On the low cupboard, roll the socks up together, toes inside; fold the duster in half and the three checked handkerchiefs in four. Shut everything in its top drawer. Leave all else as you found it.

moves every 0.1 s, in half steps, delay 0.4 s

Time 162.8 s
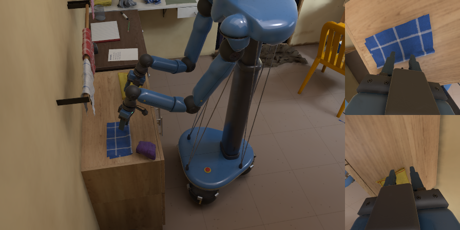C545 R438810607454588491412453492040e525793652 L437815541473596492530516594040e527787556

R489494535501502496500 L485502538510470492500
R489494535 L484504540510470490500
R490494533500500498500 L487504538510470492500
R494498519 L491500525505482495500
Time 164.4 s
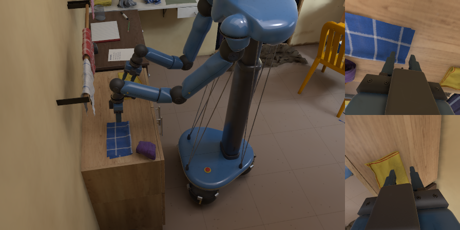C545 R433807624459591492410458492040e522793656 L428821561495600498482501598040e509775562

L502520500
L500516500
L500510500
L500504500
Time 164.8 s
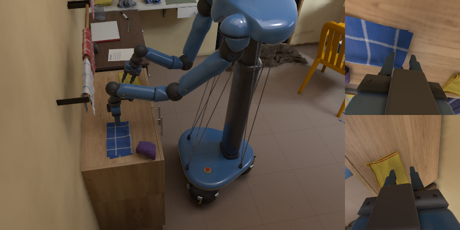C545 R433807624459591492410458492040e522793656 L426828563501600497482503598043e506772563

hold
hold
L500500500500500500492
hold
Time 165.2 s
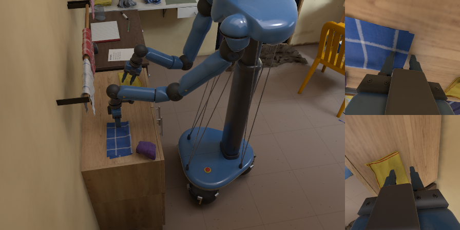C545 R433807624459591492410458492040e522793656 L426833563500600497482503598043e506772563

hold
hold
L500500500500500500494
L500500498
L501500494500500500493
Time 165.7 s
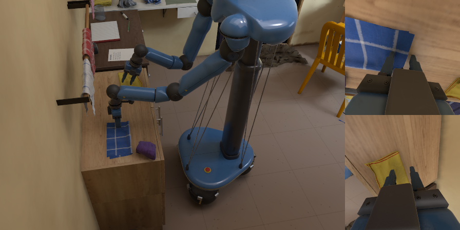C545 R433807624459591492410458492040e522793656 L426833563500600497482503598040e506772563

L501500492498500500500
L503500493498500500493
L503500493
L501500492498500500494
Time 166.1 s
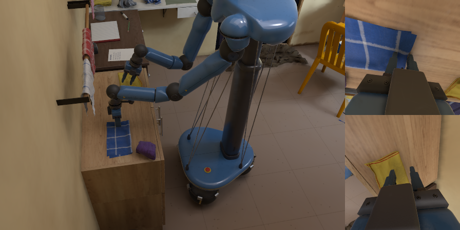C545 R433807624459591492410458492040e522793656 L426833562500600497482503598023e506772563

L501500492496500499500
L501500492496500499497
L502500490494500499500
L502500488492500499497
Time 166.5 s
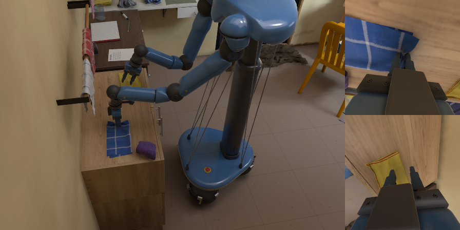C545 R433807624459591492410458492040e522793656 L427833561500600496482504598010e506772562

L501500492494500499500
hold
hold
hold
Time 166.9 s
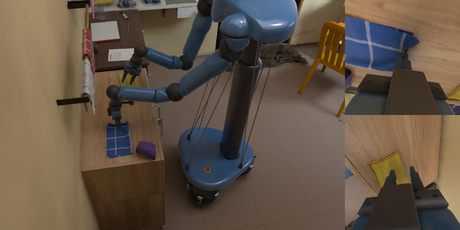C545 R433807624459591492410458492040e522793656 L427833559501600492482508598003e506772562

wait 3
L500502500
hold
hold
L502492498508500501500
L503480496516500503500
L503474494518500503500
L503474493518500503500
L502476490516500503500
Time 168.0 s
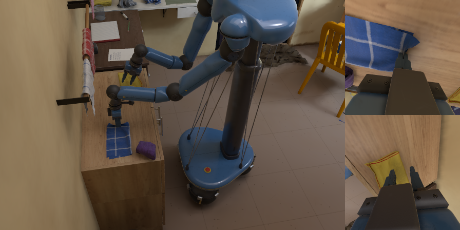C545 R433807624459591492410458492040e522793656 L427833558502599490482510598002e506772563

L502478490514500501500
L502478488512500500500
L502478488512500502500
L501488492508500501500
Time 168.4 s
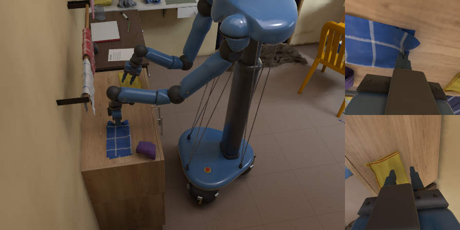C545 R433807624459591492410458492040e522793656 L428828557499600502482498598002e508774559

L501496496
hold
hold
L498510510494500499500
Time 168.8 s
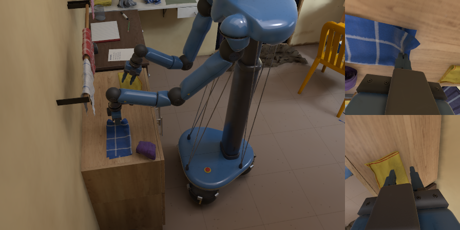C545 R433807624459591492410458492040e522793656 L428823554498599512482488598002e508774555

L497520518488500498500
L497522518486500499500
L497520514486500499500
L500520510490500498500
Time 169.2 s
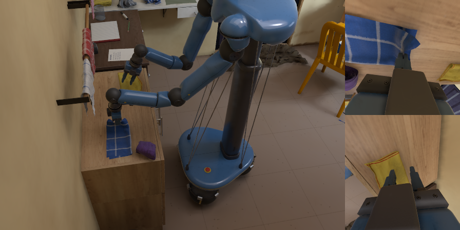C545 R433807624459591492410458492040e522793656 L428823554498599513482487597002e508774555

L499520506494500499500
L499520504
L500518502496500499514
L500512500492500499500
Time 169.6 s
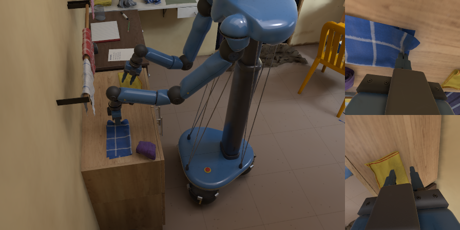C545 R433807624459591492410458492040e522793656 L427827557499600505482495598002e508774559

L500502502490500498528
L501498506496500499500
L500498512502500500533
L497500514504500501500
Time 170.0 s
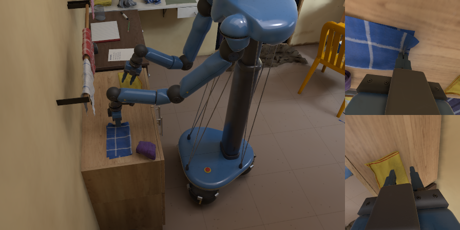C545 R433807624459591492410458492040e522793656 L427831558500600500482500598002e507773560

L497500514504500501500
L497500516
L497500516502500500500
L498498510
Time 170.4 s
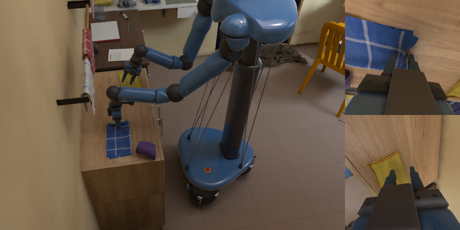C545 R433807624459591492410458492040e522793656 L427832559501600497482504598042e507773562

hold
L502500500
hold
L500500500
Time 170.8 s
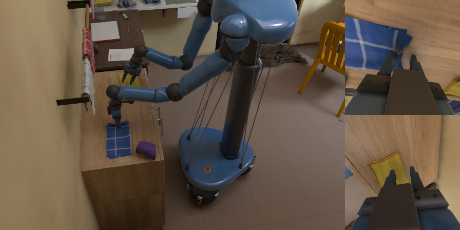C545 R433807624459591492410458492040e522793656 L426832563500600499482501598046e506772563

hold
L500498500
L501494496496500499500
L501492492492500499500
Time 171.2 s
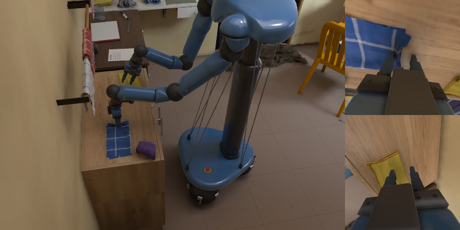C545 R433807624459591492410458492040e522793656 L426832563500600499482501598046e506772563

L500494488
L501496484496500501500
L499500485
L500504490500500500500
L499508496
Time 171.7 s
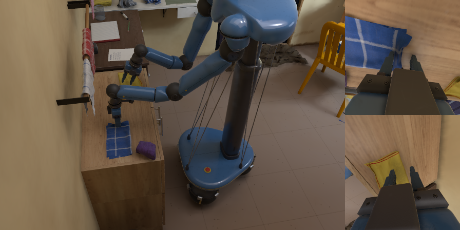C545 R433807624459591492410458492040e522793656 L426832562501600496482504598046e506772563

L500510500
L500506500
hold
L500502500500500500494
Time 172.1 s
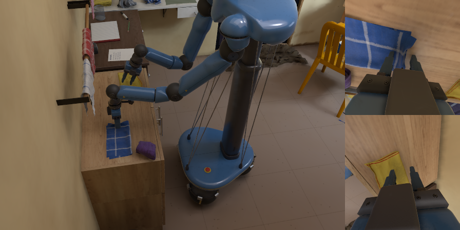C545 R433807624459591492410458492040e522793656 L426832560501600494482506598046e506772562

hold
hold
hold
hold
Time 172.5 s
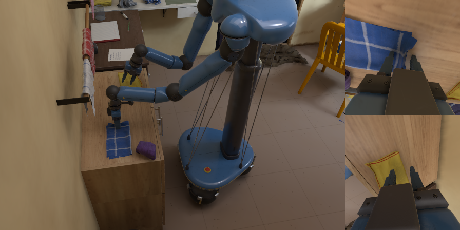C545 R433807624459591492410458492040e522793656 L426833559501600495482505598046e506772562

hold
R500500500 L500502498498500500494
L501502494
L501502492498500500494
L502502490
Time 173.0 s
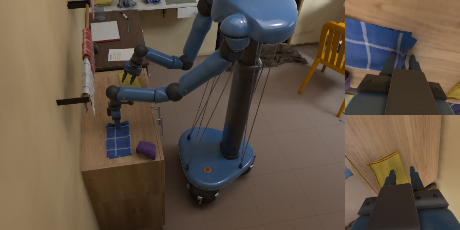C545 R433807624459591492410458492040e522793656 L426833560501600495482505598040e506772562

L502502490496500499493
L502502490
L502502490496500499493
L502502490496500499500
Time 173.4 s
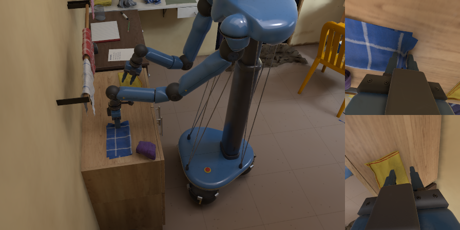C545 R433807624459591492410458492040e522793656 L426833559501600494482506598029e505772562

L502502490494500499493
L502502490494500501500
L502500490494500501496
L502500488492500499500
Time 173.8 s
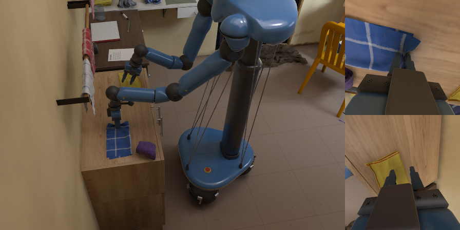C545 R433807624459591492410458492040e522793656 L426833557502600492482508598017e505772562

L502502490494500499497
hold
L502500498
hold
